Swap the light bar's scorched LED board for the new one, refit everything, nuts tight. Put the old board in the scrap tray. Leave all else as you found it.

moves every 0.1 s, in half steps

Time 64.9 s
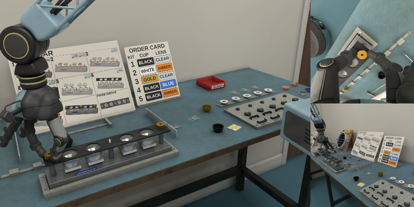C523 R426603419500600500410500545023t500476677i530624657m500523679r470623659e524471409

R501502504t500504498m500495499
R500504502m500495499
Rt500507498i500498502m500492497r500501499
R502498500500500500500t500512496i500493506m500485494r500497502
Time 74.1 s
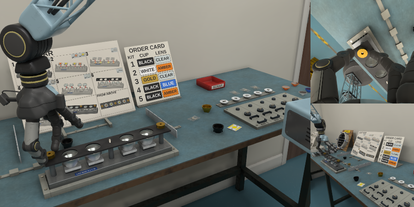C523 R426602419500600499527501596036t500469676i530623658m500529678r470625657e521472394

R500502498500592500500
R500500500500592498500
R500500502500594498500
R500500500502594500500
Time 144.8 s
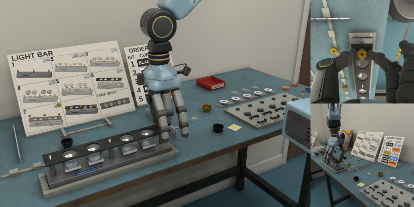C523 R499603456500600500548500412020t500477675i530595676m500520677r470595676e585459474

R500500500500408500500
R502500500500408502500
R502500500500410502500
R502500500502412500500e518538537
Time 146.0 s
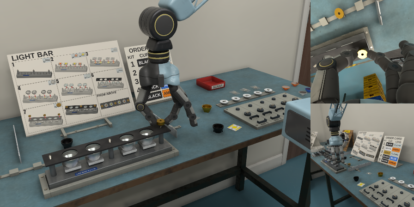C523 R499602456500600500600500509020t500478675i530595676m500521678r470595676e592471487

R499466506500528500500
R498470514498556500500
R497484520498582500500
R494494523500596500500e491468470
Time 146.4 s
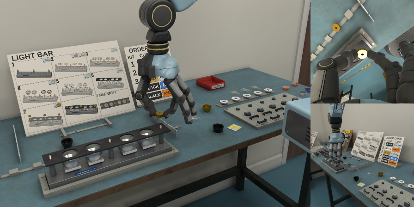C523 R498596460500600500592500461020t500478675i530595676m500521678r470595676e593464482

R494496523500598500500e487470467
R494498523500598500500e483470467
R496500524498598498500e479470466
R494500523498600498500e480472464
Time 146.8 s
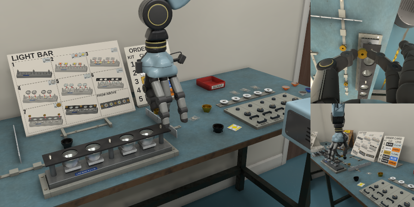C523 R497596465500600500541499409020t500478675i530595676m500521678r470595676e589458475

R494500525500600500500e480474464
R494500523500598500500e479476466
R496498526500600500500e478476464
R496500526500602498500e476480464
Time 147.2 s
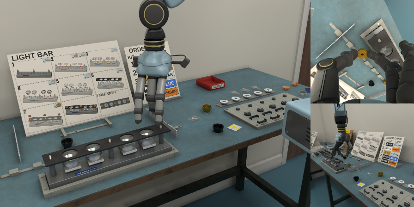C523 R496596470500600500468500405020t500478675i530595676m500521678r470595676e585453468

R494500523500604498500e475482466
R494500523500604500500
R494500525500604500500
R496502526500602500500
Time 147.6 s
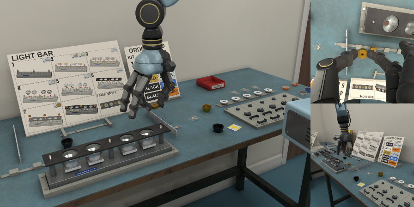C523 R495596476500600500410500456020t500478675i530595676m500521678r470595676e579449460

R496504526500602498500
R494504525500600500500
R494506521500596500500
R496508522500588500500
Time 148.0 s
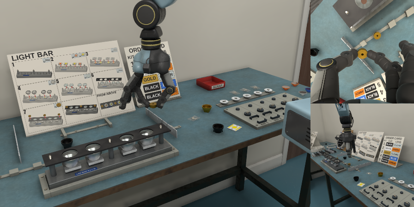C523 R494598481500600500404500528020t500478675i530595676m500521678r470595676e572448454

R497510520500576500500
R497514516500562500500
R498518510500548500500
R497524508500536500500
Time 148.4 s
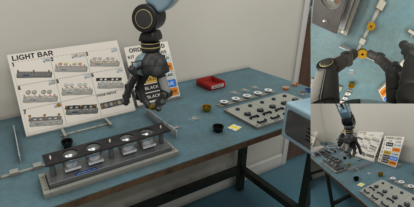C523 R493601484500600499425500566020t500478675i530595676m500521678r470595676e567449451

R497550506500522500500
R500578502e468542523
R502584500e468544525
R502568500e472538520
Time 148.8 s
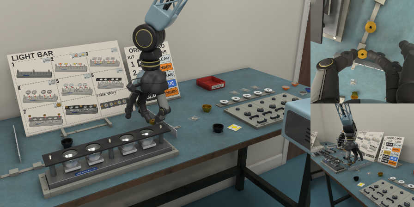C523 R493616485500600499429501571020t500478675i530595676m500521678r470595676e561457455

R502546498e480526511
R500532498502500500500e485518506
R500516498
R500504500
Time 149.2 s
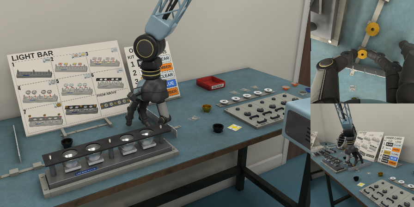C523 R493622484500600500429500571019t500478675i530595676m500521678r470595676e557461457

hold
hold
Rt500509496m500484494
Rt500504499m500494498
Rt500499500m500500501
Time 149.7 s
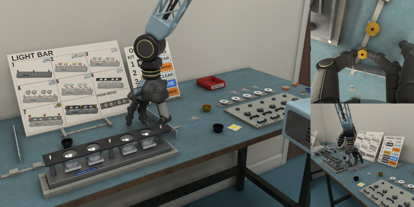C523 R493622484500600500429500571020t500477675i530595676m500520678r470595676e557461457

Rm500501500
Rm500501500
Rt500499500
Rt500497500i500502499m500503500r500502499
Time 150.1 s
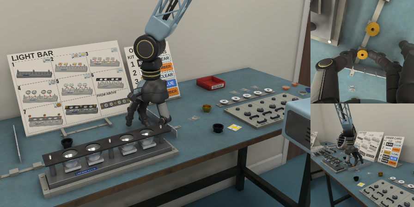C523 R493622484500600500429500571023t500476675i530595676m500523678r470595676e557461457

Rt500493500i500510495m500506500r500510495
Rt500493500i500519489m500506500r500519489
Rt500496500i500520488r500518490
R500496500i500518488r500518488
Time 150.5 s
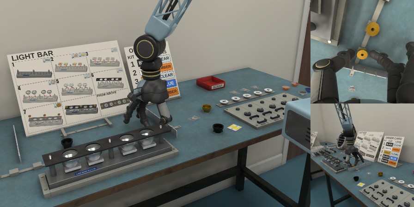C523 R493622484500600500429500571035t500470676i530611667m500528678r470610667e557461457

R500470500i500511491r500513491
R500436500i500507494r500509493
R502404500
R500392498i500503498r500502498
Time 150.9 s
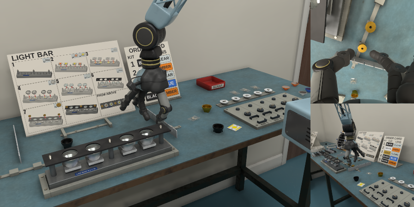C523 R493610484500600500429500571036t500469676i530623658m500529678r470623658e562454453

R490406484500486500500i500502499
R477434466498468500500
R474466461498462498500
R477488466500468498500
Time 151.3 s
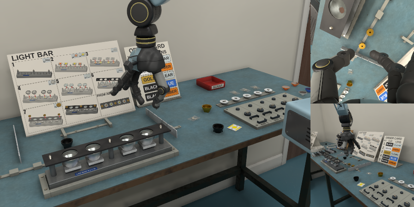C523 R489595479500600500418500557036t500469676i530624658m500529678r470625657e568447448

R487498478500482500500
R495500491i500502498
hold
hold
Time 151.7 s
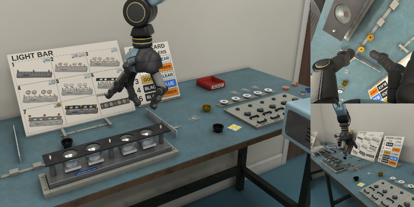C523 R487595476500600500413500550036t500469676i530623659m500529678r470625657e567447448

hold
Rt500492503i500499501m500507502r500496503
Rt500473507i500489508m500526505r500486511
Rt500454505i500478515m500541504r500475517
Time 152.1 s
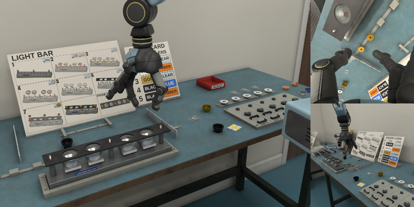C523 R487595476500600500413500550065t500456681i530617664m500544682r470617663e567447448

R500500500500498500500t500450499i500472516m500552498r500471517
Rt500463495i500478511m500538495
Rt500477494i500487506m500522495r500488506
Rt500486495
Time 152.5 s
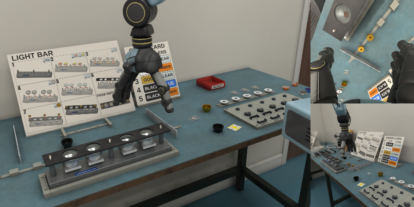C523 R487595476500600500413500549152t500413678i530592677m500588679r470592678e567447448

Rt500492497m500503499r500498501
R500500498500498500500t500497498i500498500m500500499r500498500
R492500487500474500500t500503499i500495500m500496500r500495500
R482500471500446500500t500507500i500492500m500492500r500492500
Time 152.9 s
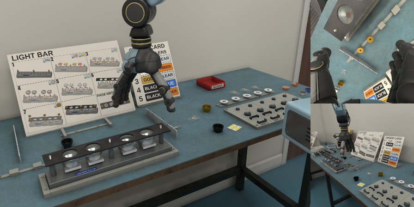C523 R486595474500600500407500537152t500411676i530587678m500587678r470587678e567447449

R474500459500424502500t500510500i500490500m500490500r500490500
R471500453500412502500t500511500i500489500m500489500r500490500
R470498450500406502500t500510500i500489500m500490500r500490500
R470498450500406502500t500507500i500490500m500490500r500490500
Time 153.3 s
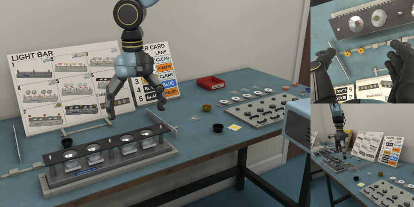C523 R479595464499600500404499472128t500423676i530573678m500574678r470574679e567450452

R470500450500406502500t500506500i500490500m500489500r500489500
R470500450500406502500t500506500i500489500m500489500r500489500e494528527
R470500450500408502500t500507500i500489500m500489500r500489500e491530529
R469500452500408502500t500508500i500489500m500489500r500489500e489532529
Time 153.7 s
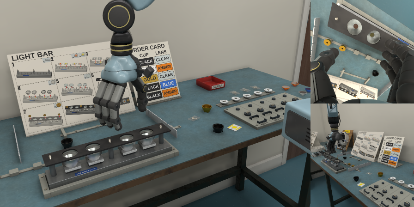C523 R473595454499600499445499417108t500429677i530561678m500560678r470561678e566455458

R470498450500410502500t500508500i500489500m500489500r500489500e486532526
R471500453500412500500t500509500i500488500m500489500r500489500
R474500459500420500500t500510500i500490500m500490500r500490500
R476502464500428502500t500510500i500495500m500495500r500495500
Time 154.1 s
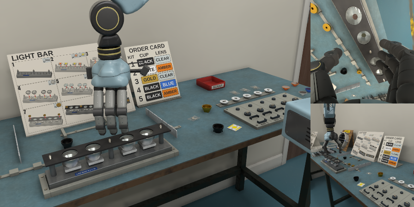C523 R466595444501600499505499400086t500439677i530548678m500548678r470548678e562463463

R479504468498438502500t500510500i500497500m500496500r500496500
R484510471498448500500t500510500
R487520478500460500500t500498500i500499500m500499500r500499500
R491526482500470502500t500501499i500497499m500497499r500497499
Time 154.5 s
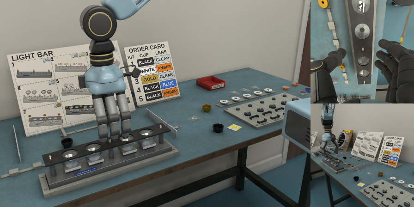C523 R463598439501600498540498409077t500446677i530546678m500546678r470546678e558469465

R494534489500480502500t500500499i500499500m500499500r500499500
R497542495500490500500t500504499
R498536498t500505500m500501500
R500526500t500505500
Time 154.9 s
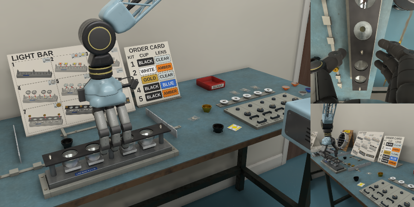C523 R462606438502600498547497412073t500449676i530546678m500545678r470546678e555474466

R502512502i500498500m500498500r500498500
R502504500t500501500i500500499m500501500r500500499
Rt500502500i500501500
Ri500501500m500501500r500501500
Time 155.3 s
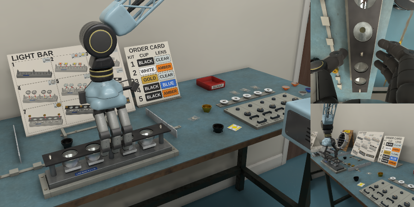C523 R462607438501600498546498411071t500451676i530545678m500545678r470545678e554474466

Ri500499500m500498500r500499500
R502498502t500504500i500494500m500495500r500495500
R506498503t500507500i500491500r500495500
Rt500505500i500495500m500495500r500495500
Rt500505500i500495500m500495500r500495500
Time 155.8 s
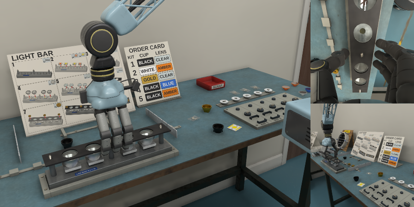C523 R463607438501600498546498411061t500456676i530539678m500541678r470541678e555474467

Rt500505500i500497500m500495500r500495500
Rt500505500i500497500m500496500
Rt500502500i500499500m500499500r500499500
Rt500505499i500498500m500499500r500499500
Rt500507498i500496499m500497499r500498499
hold
R500492500t500508498i500495499m500495499r500495499
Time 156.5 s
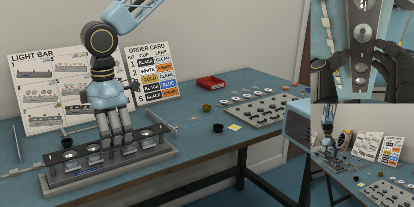C523 R463607438501600498546498411054t500460676i530537678m500537678r470538678e555474467

R500486500t500508499e507498505
R502480500
R502480502i500495499r500496500
R500480500500498500500
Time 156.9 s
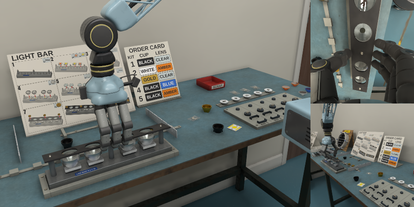C523 R463603438501600498546498411048t500464675i530536678m500536678r470536677e556473467

R500484500t500498501i500500501m500500501r500500501
R500492500t500496501i500502501m500502501
hold
hold
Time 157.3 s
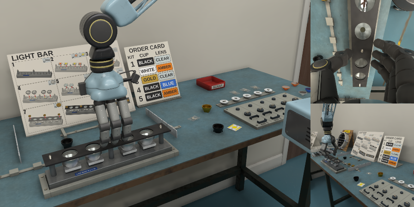C523 R463601438501600498547498412049t500463676i530535678m500535678r470535678e557472467

hold
Rt500498500i500502500m500501500r500501500
Rt500495500i500505500m500505500r500505500
Rt500492500i500508500m500508500r500508500
Rt500492500i500508500m500508500r500508500
hold
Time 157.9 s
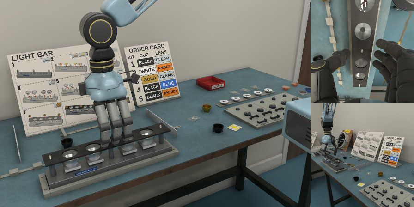C523 R463601438501600498547498412062t500457676i530542678m500542678r470542678e557472467

hold
hold
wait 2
R500508500
R500516500
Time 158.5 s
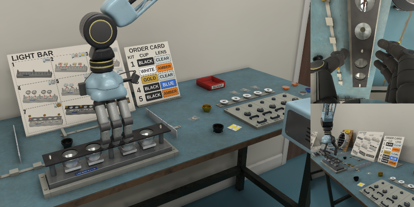C523 R463602438501600498547498412067t500454676i530544678m500544678r470544678e557472467

R500522500
R500520500
R500516498
R500512500500502500500
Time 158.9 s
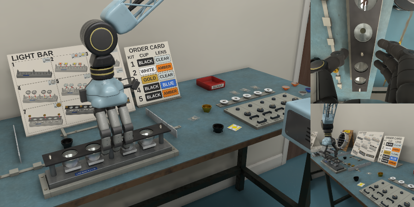C523 R463606438501600498547498412067t500454676i530544678m500544678r470544678e555474467

R500508500
hold
hold
hold
Rt500503500i500496500m500496500r500496500
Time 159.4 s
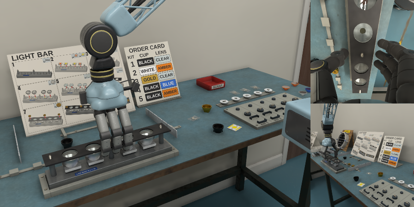C523 R463607438501600498546497411067t500454676i530544678m500544678r470544678e554475467

Rt500505500i500495500m500495500r500495500
Ri500495500m500495500r500495500
Rt500505500i500495500m500495500r500495500
Rt500505500i500495500m500495500r500494500
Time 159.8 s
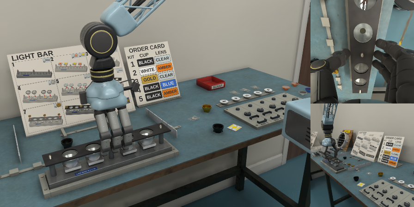C523 R463607438501600498546497411057t500459676i530539678m500539678r470539678e554475467

Rt500505500i500495500m500495500
Rt500503499i500499499m500499499r500499499
Rt500506499i500498499m500498499r500498499
Rt500509498i500497499m500496499r500496499
hold
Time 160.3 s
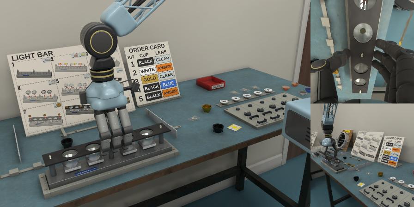C523 R463607438501600498546497411054t500460676i530538678m500537678r470537678e554475467

R500494500t500509498i500495499m500495499r500495499
R500488500
R502482500
R502480500
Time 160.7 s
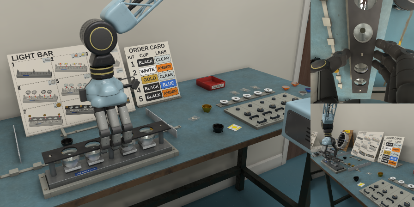C523 R463605438501600498546497411054t500460676i530537678m500537678r470537678e555474467

R500480500
R500480500
R500484500
hold
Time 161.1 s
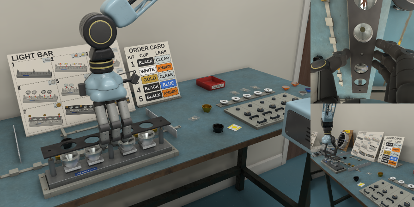C523 R463602438501600498546498411054t500460676i530537678m500537678r470537678e556472466

hold
hold
R497482506
R491466519
R476472545
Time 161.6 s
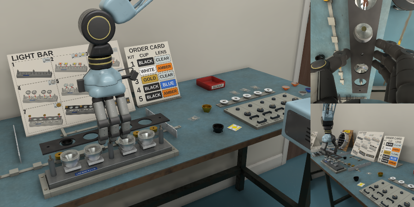C523 R462598440501600498546497411054t500460676i530537678m500537678r470537678e557471467

R464490569
R458502582
R458506582e488546524
R456512580e484550522
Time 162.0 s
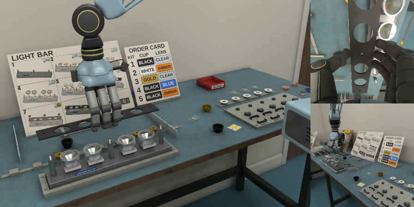C523 R454597456502600497546497411054t500460676i530537678m500537678r470537678e556478471

R456520580e481550517
R459528578e477554515
R459532576
R459534576
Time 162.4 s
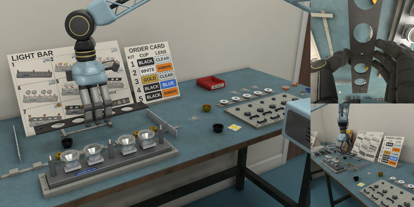C523 R445603473502600497546496411054t500460676i530537678m500537678r470537678e551491474

R459534574
R461534577
R461534575
R466542559
